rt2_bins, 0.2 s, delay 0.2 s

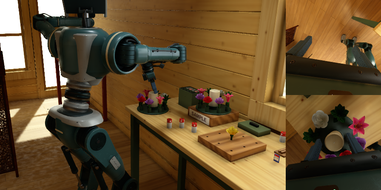R 480 -44 126, 23 -21 -95, -67 -74 0, 67. L 381 439 296, 0 0 -100, 0 -100 0, 110. Base. Camera -777 -1066 595, 71 63 -30, 67 -75 1

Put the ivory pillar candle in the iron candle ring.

0 107 136 147 128 128 128 101 128 128 128 128 128 128 0 128 128 128
